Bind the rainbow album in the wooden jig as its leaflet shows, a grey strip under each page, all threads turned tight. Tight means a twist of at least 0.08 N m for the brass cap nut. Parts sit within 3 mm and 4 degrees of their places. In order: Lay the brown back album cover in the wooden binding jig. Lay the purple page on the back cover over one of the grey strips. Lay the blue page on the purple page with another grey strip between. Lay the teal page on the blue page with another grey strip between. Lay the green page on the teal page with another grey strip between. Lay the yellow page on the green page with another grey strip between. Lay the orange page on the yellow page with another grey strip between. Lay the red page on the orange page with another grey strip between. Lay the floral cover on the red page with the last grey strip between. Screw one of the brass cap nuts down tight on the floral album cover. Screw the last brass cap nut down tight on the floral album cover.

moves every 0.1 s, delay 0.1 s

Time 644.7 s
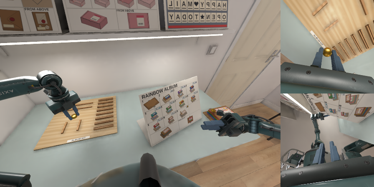C539 R567590307400499497499600500016e632547249 L418598328499600500558500582024e372534270 E504539

L549474501500492500500
L549475506500492500500e521481532
L549475509500492500500e526479534
L549475511500493500500e529479533
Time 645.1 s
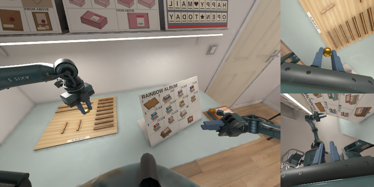C539 R567590307400499497499600500016e632547249 L439587330499600500548500588024e381526284 E504539

L549475511500493500500e533480532
L549474511500492500500e535480529
L549474511500492500500e538481527
L549475511500492500500e540482524
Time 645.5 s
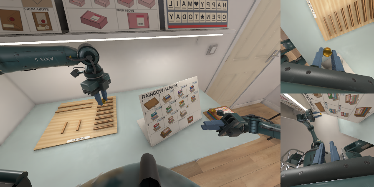C539 R567590307400499497499600500016e632547249 L460576335499600500537501593024e396517296 E504539

L549475511501492500500e541483521
L546477510501493500500e541481516
L542479509500493499500e539482512
L531484507500495499500
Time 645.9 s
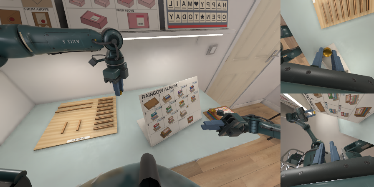C539 R567590307400499497499600500016e632547249 L480566339500600500527501596024e414510304 E504539

L520490505500497500500
L509495503
L503498501
hold
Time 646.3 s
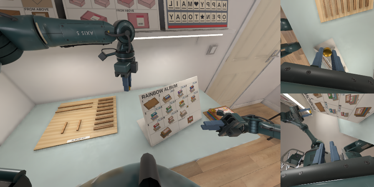C539 R567590307400499497499600500016e632547249 L486563340500600499524501597024e419508305 E504539

hold
hold
B501498499
B502494498
B503490497
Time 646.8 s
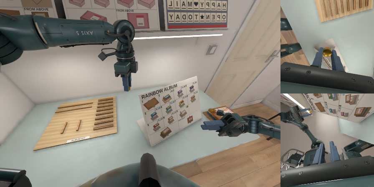C539 R567590307400499497499600500016e632547249 L486563340500600500524500597024e419508305 E504539

B504486495
B506483493
B507479492
B508476492
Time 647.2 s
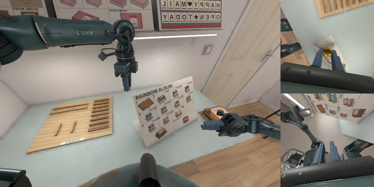C539 R567590307400499497499600500016e632547249 L486563340500600500524500597024e419508305 E504539

B508472491
B509470489
B510467488
B511465487
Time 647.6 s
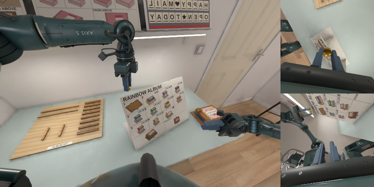C539 R567590307400499497499600500016e632547249 L486563340500600500524501597024e419508305 E504539

B512463487
B512462486
B512462486
B512461486
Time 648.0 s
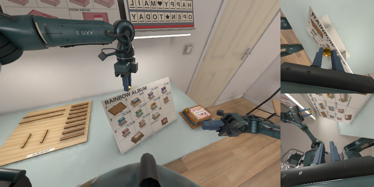C539 R567590307400499497499600500016e630547249 L486563340500600499524501597024e417508304 E504539

B512460486
B512461486
B512462486
B512463486
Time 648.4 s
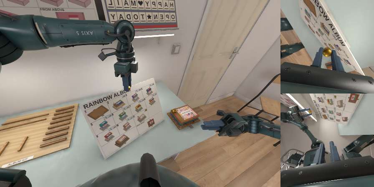C539 R567590307400499497499600500016e630547249 L486563340499600500524501597024e416508304 E504539

B511464487
B510467488
B510469489
B509472490
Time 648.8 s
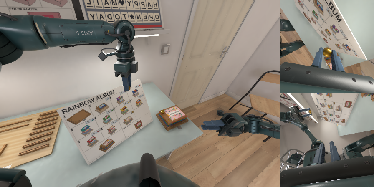C539 R567590307400499497499600500016e632547249 L486563340499600500524501597024e419508305 E504539

B508474491
B507478492
B506481493
B505485495
